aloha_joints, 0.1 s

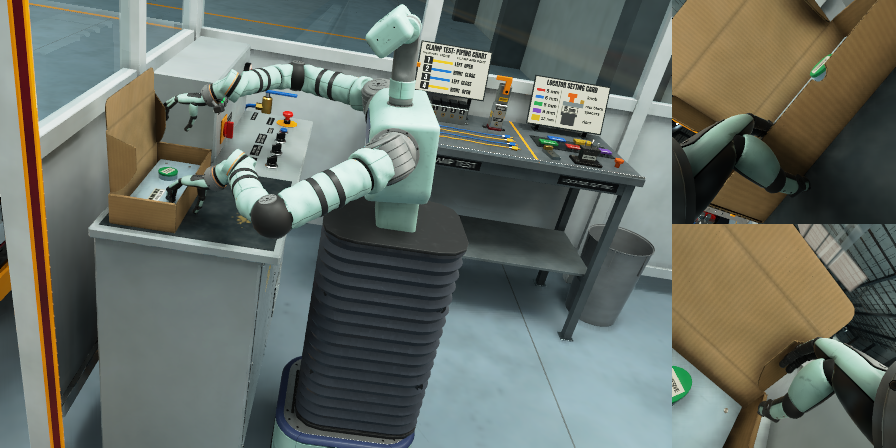R joints 81 52 -67 98 57 -81 98, 635 -143 1068, 36 -1 -93, 93 -3 36, 52, tips 13 7 104, 17 70 105, 3 72 105. L joints 60 49 -64 111 42 -81 97, 544 108 938, 27 -4 -96, -95 14 -27, 53, tips 13 -7 105, 17 -72 105, 3 -73 105. Torso joints 274. Base. Camera 212 1509 1676, -4 -89 -46, -99 -3 15
[1.043, 0.849, -1.112, 1.940, 0.737, -1.411, 1.689, 0.66, 0.013, -0.007, 0.105, 0.017, -0.072, 0.105, 0.003, -0.073, 0.105, 1.411, 0.910, -1.168, 1.708, 0.988, -1.416, 1.708, 0.64, 0.013, 0.007, 0.104, 0.017, 0.070, 0.105, 0.003, 0.072, 0.105, 0.274, 0.000, 0.000, 0.000]

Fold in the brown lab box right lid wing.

[1.044, 0.846, -1.115, 1.926, 0.749, -1.399, 1.679, 0.65, 0.013, -0.007, 0.105, 0.017, -0.072, 0.105, 0.003, -0.071, 0.106, 1.422, 0.847, -1.189, 1.599, 0.893, -1.315, 1.660, 0.64, 0.013, 0.007, 0.104, 0.017, 0.071, 0.105, 0.003, 0.072, 0.105, 0.273, 0.000, 0.000, 0.000]
